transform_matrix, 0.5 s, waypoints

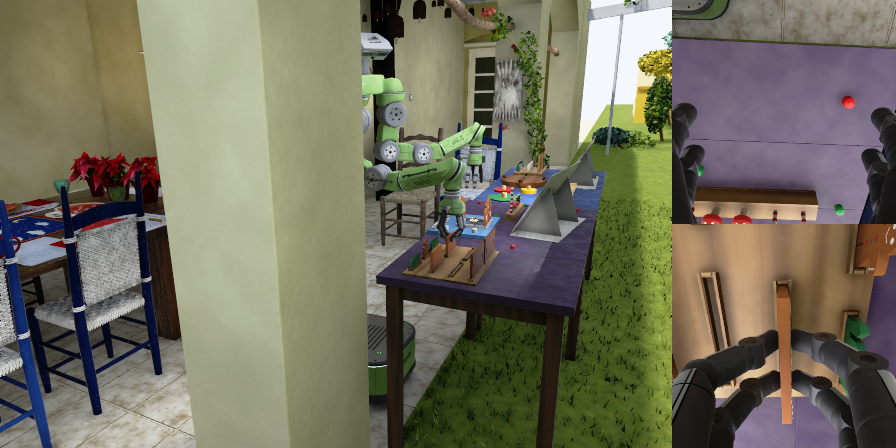R 487 -225 871, 0 0 -100, -100 2 0, 2, tips 18 -8 146, 18 10 146, -18 10 146, -18 -8 146. L 399 502 931, 0 0 -100, 0 100 0, 126, tips 18 74 147, 18 -74 147, -18 -74 147, -18 74 147. Base. Camera 972 -2005 1447, -46 84 -27, 88 47 -4
right matrix: -0.015 -1.000 0.000 0.487 -1.000 0.015 -0.001 -0.225 0.001 0.000 -1.000 0.871; gripper: 0.002; thumb: 0.018 -0.008 0.146; index: 0.018 0.010 0.146; middle: -0.018 0.010 0.146; ring: -0.018 -0.008 0.146
left matrix: -1.000 0.000 0.002 0.399 0.000 1.000 -0.002 0.502 -0.002 -0.002 -1.000 0.931; gripper: 0.126; thumb: 0.018 0.074 0.147; index: 0.018 -0.074 0.147; middle: -0.018 -0.074 0.147; ring: -0.018 0.074 0.147
base: 0.000 0.000 0.000

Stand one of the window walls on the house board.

right matrix: -0.149 -0.988 0.035 0.499 -0.987 0.146 -0.067 -0.194 0.061 -0.045 -0.997 0.916; gripper: 0.000; thumb: 0.018 0.006 0.139; index: 0.018 -0.011 0.135; middle: -0.018 -0.012 0.135; ring: -0.018 0.014 0.134
left matrix: -1.000 0.000 0.003 0.399 0.000 1.000 -0.002 0.502 -0.003 -0.002 -1.000 0.931
